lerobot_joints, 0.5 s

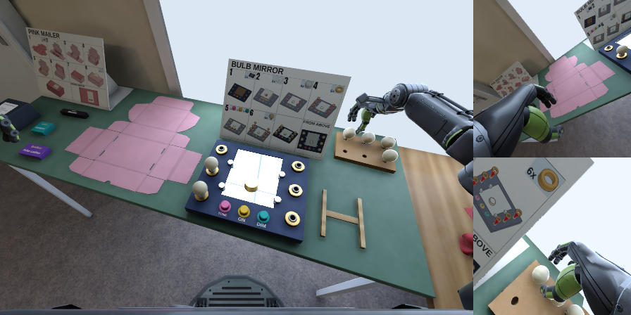R joints 74 46 -81 45 83 -44 2, 660 -446 99, -1 0 -100, 100 -5 -1, 52, tips 15 13 124, 24 80 126, 6 80 125, -10 40 66, -21 39 60. L joints 86 105 -68 110 100 -69 -4, 361 483 310, 1 -1 -100, -98 19 -1, 45, tips 15 -16 125, 24 -77 125, 6 -77 125, -10 -40 66, -22 -39 59. Torso joints 430. Base. Head 0 52. Camera 98 1 612, 62 0 -79, 0 -100 0
{"right_j1.pos": 74.3, "right_j2.pos": 45.7, "right_j3.pos": -81.4, "right_j4.pos": 45.1, "right_j5.pos": 82.8, "right_j6.pos": -43.9, "right_j7.pos": 2.5, "right_grip.pos": 54, "right_thumb_x.pos": 14.5, "right_thumb_y.pos": 13.2, "right_thumb_z.pos": 124.2, "right_index_x.pos": 23.7, "right_index_y.pos": 80.1, "right_index_z.pos": 125.5, "right_middle_x.pos": 6.2, "right_middle_y.pos": 80.2, "right_middle_z.pos": 124.9, "right_ring_x.pos": -9.8, "right_ring_y.pos": 40.0, "right_ring_z.pos": 65.8, "right_little_x.pos": -21.4, "right_little_y.pos": 39.1, "right_little_z.pos": 59.7, "left_j1.pos": 86.0, "left_j2.pos": 105.0, "left_j3.pos": -68.2, "left_j4.pos": 110.2, "left_j5.pos": 100.4, "left_j6.pos": -68.8, "left_j7.pos": -4.5, "left_grip.pos": 47, "left_thumb_x.pos": 15.2, "left_thumb_y.pos": -16.4, "left_thumb_z.pos": 124.6, "left_index_x.pos": 24.1, "left_index_y.pos": -76.9, "left_index_z.pos": 124.9, "left_middle_x.pos": 6.3, "left_middle_y.pos": -76.9, "left_middle_z.pos": 125.2, "left_ring_x.pos": -9.8, "left_ring_y.pos": -40.3, "left_ring_z.pos": 65.6, "left_little_x.pos": -21.6, "left_little_y.pos": -39.3, "left_little_z.pos": 59.2, "t1.pos": 429.5, "forward.pos": 0.0, "left.pos": 0.0, "turn_left.pos": 0.0, "pan.pos": 0.0, "tilt.pos": 51.7}

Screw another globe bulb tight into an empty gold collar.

{"right_j1.pos": 72.2, "right_j2.pos": 43.7, "right_j3.pos": -80.7, "right_j4.pos": 42.0, "right_j5.pos": 83.3, "right_j6.pos": -41.9, "right_j7.pos": 0.7, "right_grip.pos": 54, "right_thumb_x.pos": 14.5, "right_thumb_y.pos": 13.4, "right_thumb_z.pos": 124.2, "right_index_x.pos": 23.6, "right_index_y.pos": 80.3, "right_index_z.pos": 125.5, "right_middle_x.pos": 6.2, "right_middle_y.pos": 80.5, "right_middle_z.pos": 124.9, "right_ring_x.pos": -9.9, "right_ring_y.pos": 40.1, "right_ring_z.pos": 65.6, "right_little_x.pos": -21.2, "right_little_y.pos": 39.1, "right_little_z.pos": 59.8, "left_j1.pos": 85.9, "left_j2.pos": 104.9, "left_j3.pos": -68.2, "left_j4.pos": 110.1, "left_j5.pos": 100.4, "left_j6.pos": -68.8, "left_j7.pos": -4.5, "left_grip.pos": 47, "left_thumb_x.pos": 15.5, "left_thumb_y.pos": -16.7, "left_thumb_z.pos": 124.4, "left_index_x.pos": 24.1, "left_index_y.pos": -76.9, "left_index_z.pos": 124.9, "left_middle_x.pos": 6.3, "left_middle_y.pos": -76.4, "left_middle_z.pos": 125.1, "left_ring_x.pos": -9.8, "left_ring_y.pos": -40.8, "left_ring_z.pos": 65.1, "left_little_x.pos": -21.4, "left_little_y.pos": -39.3, "left_little_z.pos": 58.9, "t1.pos": 429.5, "forward.pos": 0.0, "left.pos": -0.1, "turn_left.pos": 0.0, "pan.pos": 0.0, "tilt.pos": 51.6}
